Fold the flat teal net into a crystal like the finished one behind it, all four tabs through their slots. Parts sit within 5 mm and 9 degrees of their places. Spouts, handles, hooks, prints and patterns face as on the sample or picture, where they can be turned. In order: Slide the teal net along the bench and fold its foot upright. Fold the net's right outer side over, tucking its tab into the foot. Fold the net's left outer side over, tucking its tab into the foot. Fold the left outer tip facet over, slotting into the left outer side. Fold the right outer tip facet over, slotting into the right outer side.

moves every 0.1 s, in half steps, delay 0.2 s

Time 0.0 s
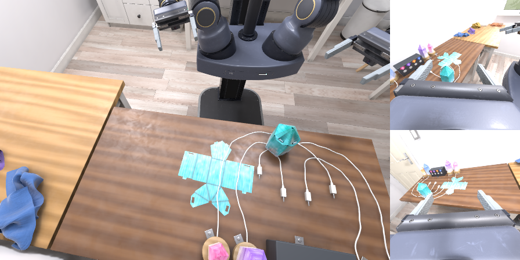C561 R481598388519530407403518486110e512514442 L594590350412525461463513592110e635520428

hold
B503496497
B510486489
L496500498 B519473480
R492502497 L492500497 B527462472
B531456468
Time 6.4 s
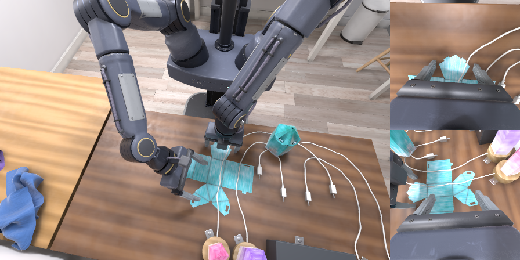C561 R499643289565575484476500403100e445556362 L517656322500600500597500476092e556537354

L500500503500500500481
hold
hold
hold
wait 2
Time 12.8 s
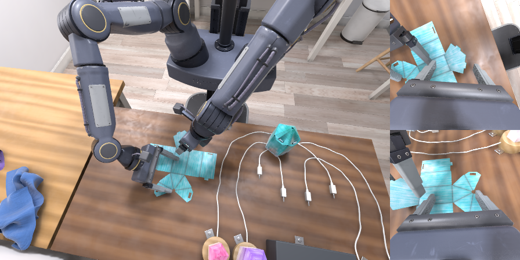C561 R476654297571569487482500402100e429565366 L487649325464592515555508583092e550540353

L498502491512458511460
L498496489508472506500
L498492489505484503460e510502494
L498490489501492502460
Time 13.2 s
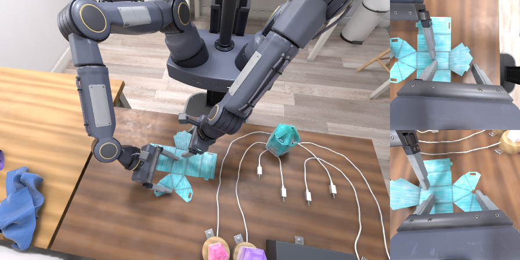C561 R476654297571569487482500402100e429565366 L486651324452587510522501597077e555540350

L499492490500498500460
L499494493500500500460
L500496497
hold
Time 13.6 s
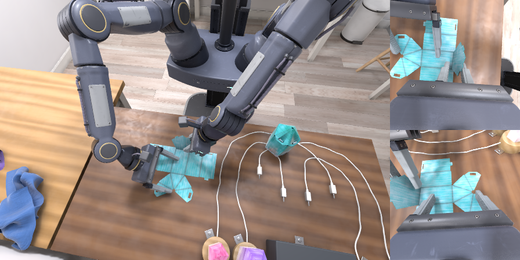C561 R476654297571569487482500402100e429565366 L486649321451587509517500599019e556540350

L501498504
hold
hold
R488488510502500509460
R469472519504500517500
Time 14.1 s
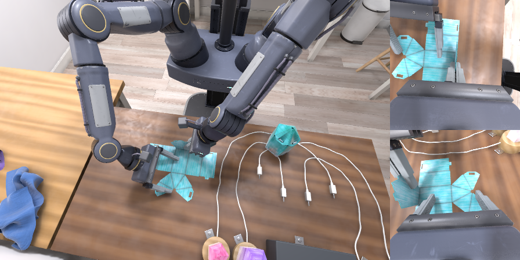C561 R476654297571569487482500402100e429565366 L486649321451587508517500599001e556540350

R442464534504500526500e506444532
R415472549506500532500
R400482559507500533500 L501498502500500503500
R404488561506498532500 L503498500501500507500
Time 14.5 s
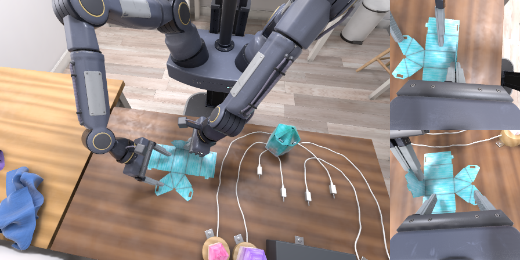C561 R467650302561578489482500402085e430558370 L486649321451587509517500599001e556540350

R419500559504498526500 L507498499504500517500
R441512548504500517500 L510496499505500525500
R471520530505500512500 L510494499505500530500
R496518514501500507500 L510494499505500533500
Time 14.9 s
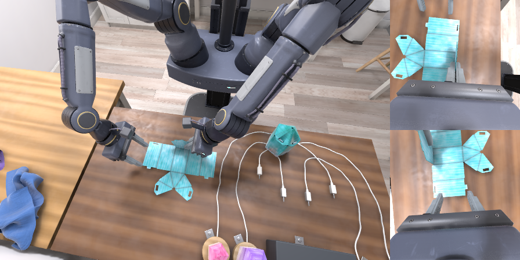C561 R448648314544589492483500402060e430547379 L486649321444582510517499599001e560542348

R508510503 L507496499503500521500
hold
hold
hold
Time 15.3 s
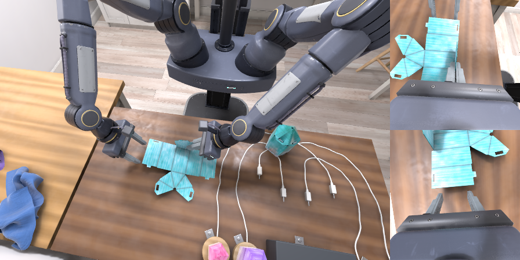C561 R446652316540591493482500402060e430546379 L488648320430571512517500599001e576549341

R520500499501500502500
R537496494 L501500502502500499500
R542474493500500497500 L500502503499500493500
R534452494498500494500 L497502503497500484500
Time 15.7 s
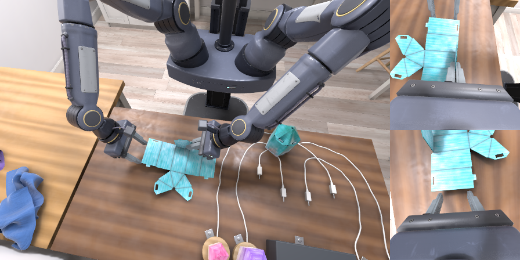C561 R449652316540591493483500402060e431546379 L488648320431571512517500598001e576550340

R544444494498500491500 L493500504495500475500
R562446492499500490500 L493502504495500473500
R576458488498500489500 L494502502495500475500
R579472488497500490500 L496502501495500478500
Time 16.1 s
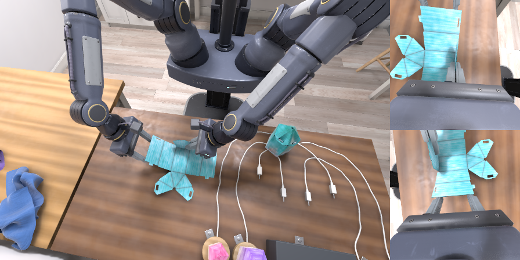C561 R457643314544589492482500402060e434542381 L487649321440580511517500598001e568545344

R563488491 L497500500497500487500
R542500493
R527506495
R520508499
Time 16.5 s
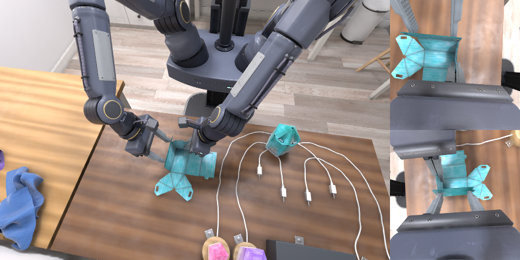C561 R471638312549587491482500402060e438540380 L486649321451587509517500599001e556541350

R514508501
R511508501
R508508501
R507506499
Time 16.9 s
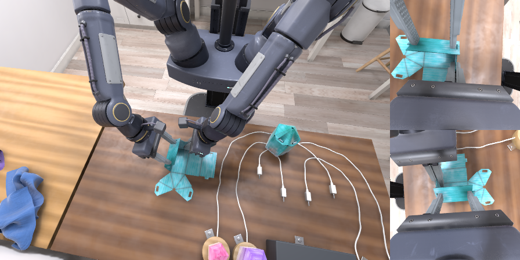C561 R475640311549587491482500402060e440541378 L486649321451586509517500598001e556541350

hold
hold
R500496503500500497540 L500498503500500500540
R491488505499500496540 L500498503500500500540
R482488507499500493540 L500498503500500500540
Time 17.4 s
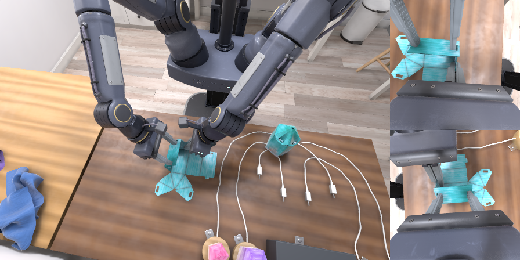C561 R475640311550586492483500401060e439541378 L486649321451586509517500599001e556541350

R478496511498502491540 L503498503500500500540
R478506508498502491540 L501500502500500500538
R481512508498500491535 L506500500
R487518506499500493500 L519496497
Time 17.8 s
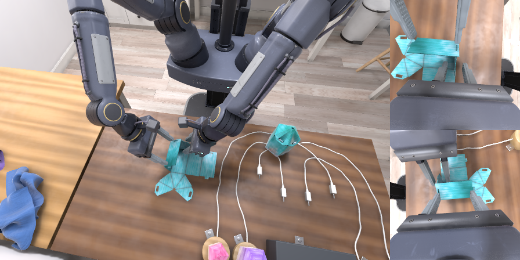C561 R472639313554584490482500402081e437542380 L486649321451587509517500599043e556540350

R495520504499500496500e476522494 L536494490
R508522501e487520488 L563494475499500496500
R517528499499500498500e497520481 L584498460498500491500
R521526497 L596500449498500491500
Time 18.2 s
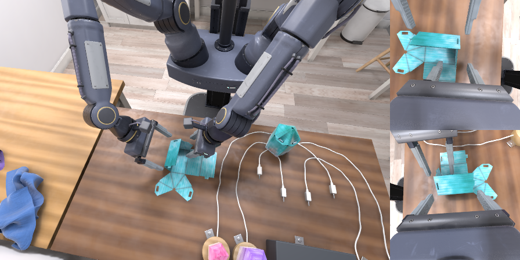C561 R470643313558581490482500402108e432545380 L491649319451587509517500599060e559540350

R517518499500500500479 L594502443498500491500
R511510501 L584508447499500493500
L561512458499500493500
L536510474
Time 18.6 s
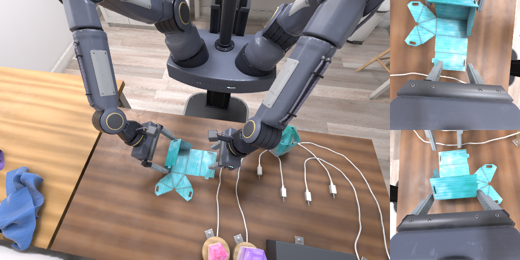C561 R473648313558581490483500402107e432548377 L510649308456590507517500599060e566539349

hold
hold
hold
hold
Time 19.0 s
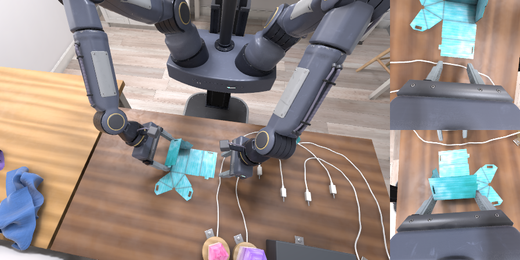C561 R473649313558581490483500402093e432548376 L516651304458591507517500599060e568541347

hold
R498498501498500489500 L500502503
R494498502496500477500 L498504501500500497500
R491500502494500468500 L493504504
R493500504494500468500 L487502503
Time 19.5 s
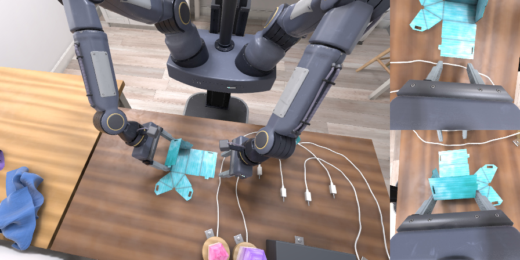C561 R473649313560579490483500402093e431549376 L516651304459591507517500599060e568541347

R495500504496500480500 L478502505
L471496506
R504498502501500507500 L468474509500500503500
R506498500503500516500 L468454509500500506500
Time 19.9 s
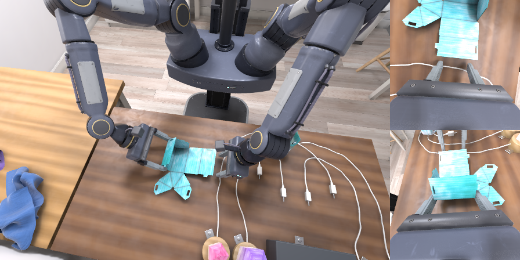C561 R471649313574566487483500402093e421557378 L513652304460591507517499599060e566542347

R508496501504500520500 L457442511501500510500
R508498501504500523500 L442446513501500510500
R508500501504500523500 L428458514501500510500
R506500500503500519500 L425474514502500509500
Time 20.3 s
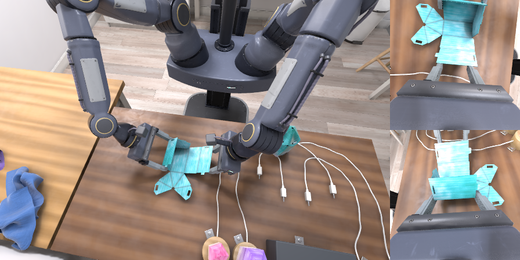C561 R472649313568572488483500402093e425553377 L506644306457590508517500599060e564539350

R503500500502500511500 L439490512502500506500
R501500502 L458500509501500504500
L477506507
L483506504
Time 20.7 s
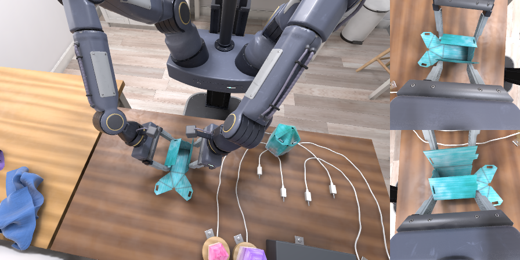C561 R473649313558581490483500402093e432548376 L491638308452587509517500598060e559538351

L487508503
L491508502
L494506502
L497506503
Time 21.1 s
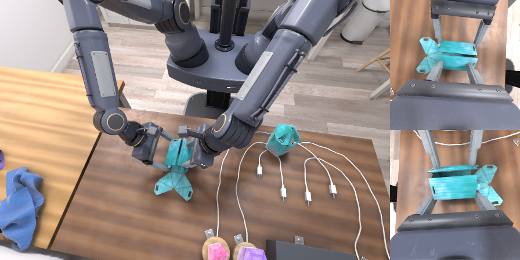C561 R473649313558581490483500402093e432548376 L487640309451587509517500598060e556540350

hold
L500502503
hold
hold
L515488493498500501460
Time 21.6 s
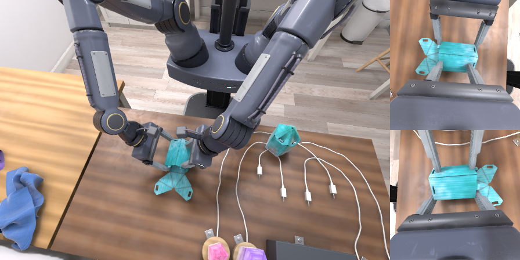C561 R473649313558581490483500402093e432548376 L486641309451587509517500598060e556541350

R501498502499500498500 L533476480501500504460
R498498501498500491500 L549482453502500509460
R496498501496500480500 L555502429502500511500
R494500502494500468500 L545524411503500516460
R493500504494500463500 L530536406503500519461
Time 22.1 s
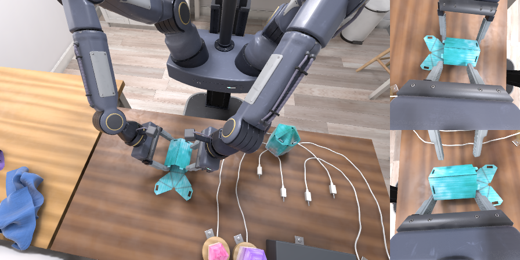C561 R473649313560579489483500402093e431549376 L492638304448585509517500598053e561541349

R491502502493500461500 L506548408503500519500
R491502502493500464500 L479552418501500517500
R495502504496500477500 L445546445502500511500
R498500504498500491500 L424532473
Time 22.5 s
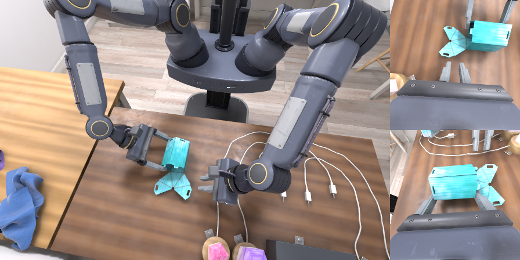C561 R471649313578561487483500402093e419559378 L498645285438578511518500598020e566557336

L435492501
L460460515
R504498502502500509500 L480448525
R508496501504500520500 L487460534
